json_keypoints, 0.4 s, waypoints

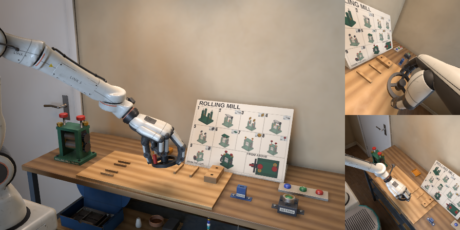R 486 -348 128, 16 -12 -98, 18 -97 15, 90, tips 22 8 177, 34 119 178, 8 120 178, -14 60 79, -31 59 72. Base. Camera -478 -842 609, 87 41 -28, 43 -90 0
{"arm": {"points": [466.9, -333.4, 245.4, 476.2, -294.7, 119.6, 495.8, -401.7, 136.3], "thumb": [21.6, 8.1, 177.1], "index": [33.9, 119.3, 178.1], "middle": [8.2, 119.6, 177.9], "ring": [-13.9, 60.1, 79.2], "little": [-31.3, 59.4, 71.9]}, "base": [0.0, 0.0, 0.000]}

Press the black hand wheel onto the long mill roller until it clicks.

{"arm": {"points": [455.9, -195.4, 266.4, 450.6, -191.4, 137.5, 490.0, -272.1, 168.4], "thumb": [24.4, 56.4, 170.0], "index": [31.9, 93.1, 175.0], "middle": [7.9, 96.7, 173.6], "ring": [-14.1, 60.4, 79.1], "little": [-30.7, 59.4, 71.7]}, "base": [0.1, 0.1, 0.000]}
